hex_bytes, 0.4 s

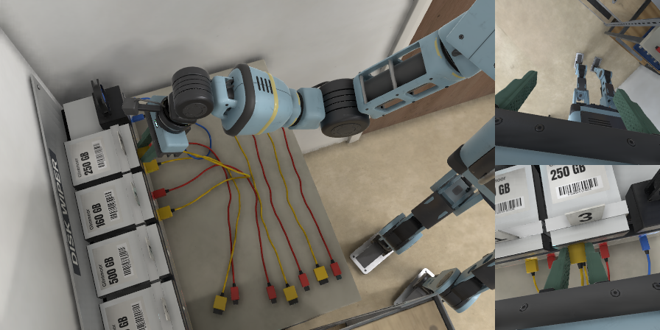R -211 908 378, -55 82 -18, -32 -1 95, 23. L 471 645 -75, 0 100 0, -66 0 75, 110. Camera 1030, 0 93 36, 100 0 0

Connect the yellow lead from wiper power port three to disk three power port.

7FF7F88008037F77FDA8A8028018008008007FE000
